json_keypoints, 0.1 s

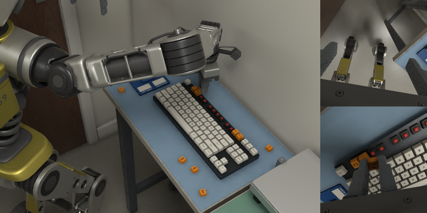R 380 -434 73, 0 0 -100, -72 -69 0, 16. L 403 -3 206, 0 0 -100, 0 -100 0, 110. Base. Camera -493 -780 1025, 58 33 -75, 50 -87 0
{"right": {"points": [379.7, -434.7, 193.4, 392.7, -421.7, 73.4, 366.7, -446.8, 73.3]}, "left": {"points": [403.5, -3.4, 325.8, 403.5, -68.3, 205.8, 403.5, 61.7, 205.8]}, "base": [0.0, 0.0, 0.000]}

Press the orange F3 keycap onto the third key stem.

{"right": {"points": [378.1, -434.4, 188.4, 390.9, -430.1, 68.4, 365.7, -437.7, 68.4]}, "left": {"points": [403.6, -3.4, 325.8, 403.6, -68.4, 205.8, 403.6, 61.6, 205.9]}}
